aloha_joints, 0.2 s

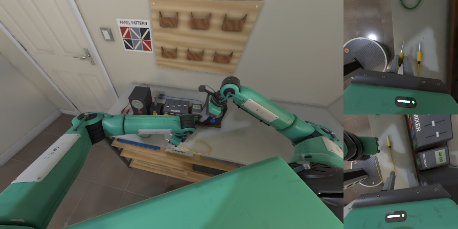R joints 30 62 -25 127 -101 91 -12, 471 -293 169, 16 30 -94, 87 -49 0, 33. L joints 73 -5 -99 94 -117 101 150, 442 -116 43, 21 25 -94, 75 -66 -1, 14. Torso joints 646. Base. Camera 131 -25 635, 64 -18 -75, -28 -96 0
[1.271, -0.082, -1.729, 1.648, -2.044, 1.761, 2.615, 0.12, 0.521, 1.075, -0.443, 2.221, -1.770, 1.586, -0.212, 0.30, 0.646, 0.000, 0.000, 0.000]

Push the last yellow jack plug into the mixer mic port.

[1.286, -0.040, -1.757, 1.787, -2.061, 1.757, 2.574, 0.00, 0.547, 0.960, -0.543, 2.225, -1.892, 1.597, -0.143, 0.30, 0.646, 0.000, 0.000, 0.000]
